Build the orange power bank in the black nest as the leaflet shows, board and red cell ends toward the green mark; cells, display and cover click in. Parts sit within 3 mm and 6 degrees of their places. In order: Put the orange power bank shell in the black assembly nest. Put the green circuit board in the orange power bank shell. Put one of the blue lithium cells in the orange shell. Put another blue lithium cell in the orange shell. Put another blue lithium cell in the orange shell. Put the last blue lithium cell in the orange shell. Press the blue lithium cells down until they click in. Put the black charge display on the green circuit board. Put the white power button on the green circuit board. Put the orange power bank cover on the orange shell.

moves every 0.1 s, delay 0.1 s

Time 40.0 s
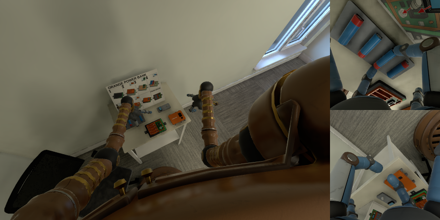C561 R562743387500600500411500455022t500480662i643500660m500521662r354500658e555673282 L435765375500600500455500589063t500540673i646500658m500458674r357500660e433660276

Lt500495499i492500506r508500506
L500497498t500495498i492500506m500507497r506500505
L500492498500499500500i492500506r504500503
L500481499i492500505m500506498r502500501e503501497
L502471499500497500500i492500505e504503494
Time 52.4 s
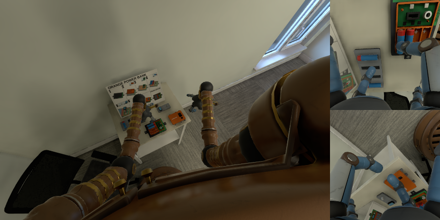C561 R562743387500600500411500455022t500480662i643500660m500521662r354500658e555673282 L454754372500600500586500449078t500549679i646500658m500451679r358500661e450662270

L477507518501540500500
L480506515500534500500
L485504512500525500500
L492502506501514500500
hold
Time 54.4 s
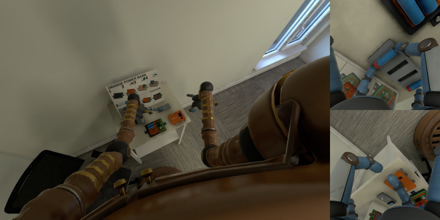C561 R562743387500600500411500455022t500480662i643500660m500521662r354500658e555673282 L445765380500600500546500411071t500544677i646500658m500453678r354500658e445656283

Lt500496494m500501500
L499500498t500496494
Lt500495495m500501500
Lt500497499i499500501m500506498r502500501
Lt500495500i495500504m500510497r506500505
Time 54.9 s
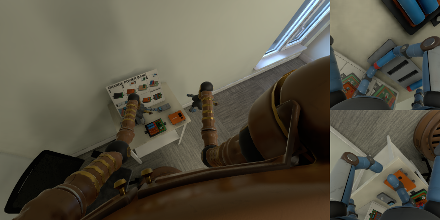C561 R562743387500600500411500455022t500480662i643500660m500521662r354500658e555673282 L445765380500600500546500411063t500538668i646500658m500456676r355500658e445656283

Lt500496500i490500508m500510497r508500506
L500497498m500509497r508500506
L500492498500501500500t500495498i492500506m500508497r508500506
L500481498i492500506m500509497r508500505
L501472496500503500500i492500505r508500505
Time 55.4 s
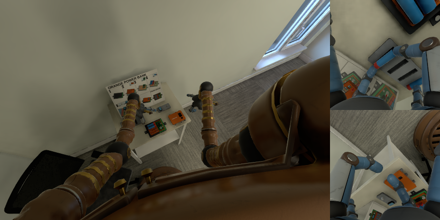C561 R562743386500600500411500455022t500480662i643500660m500521662r354500658e555672281 L445761380500600500545500411060t500538670i633500668m500458676r367500667e446657280

L508472490500514500500i492500505r508500505
L516478484500526500500i492500505m500507498r508500505
L523488477499537500500i492500504r508500504
L528496472499545500500r508500504
L530500469500549500500i496500502r507500504
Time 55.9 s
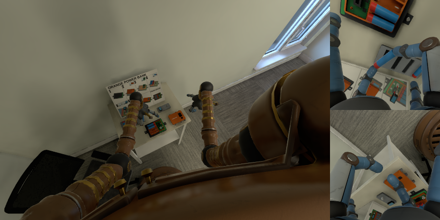C561 R562743387500600500411500455022t500480662i643500660m500521662r354500658e555673282 L455752371500600501490501400060t500538670i621500675m500458676r379500674e446664267

L530502469500550500500t500495498i495500502
L529505470499549500500
L528508471499546500500
L523510477499537500500
L516510484500526500500
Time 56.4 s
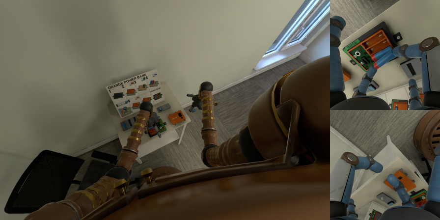C561 R562743387500600500411500455022t500480662i643500660m500521662r354500658e555672282 L471755356499600500417500445060t500537670i616500677m500457676r383500677e445668256

L508506491500513499500
hold
L499498499500500500500
L499499499500500500500
hold
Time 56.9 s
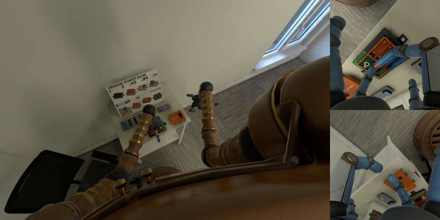C561 R562743387500600500411500455022t500480662i643500660m500521662r354500658e555672282 L473757353500600500410500455060t500537670i616500677m500457676r383500677e445669254

hold
L500504499500497500500
L500509499500495500500
L500509498
L499507499500498499500
L499506499e504499502
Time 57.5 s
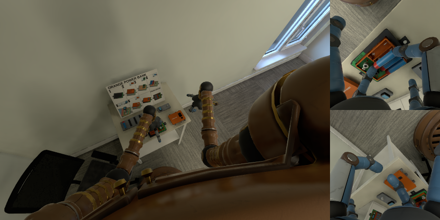C561 R562743387500600500411500455022t500480662i643500660m500521662r354500658e555673282 L473760353500600500413500451060t500537670i616500677m500457676r383500677e445669255

L499505498
L500503498
Lt500495497m499506498r501500500
hold
hold
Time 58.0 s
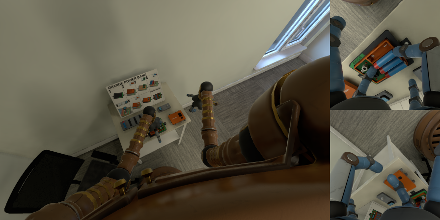C561 R562743387500600500411500455022t500480662i643500660m500521662r354500658e555673282 L473763354501600500413500450060t500537669i616500677m500458676r385500677e446668255

Lt500497499m500503499
Lt500500501m500500501r499500500
Lt500501502m500499502
Lt500502503m500498502
L500498499t500502504
L500497499t500503504m500497501
L500495499t500507505i513500494m500493501r488500494
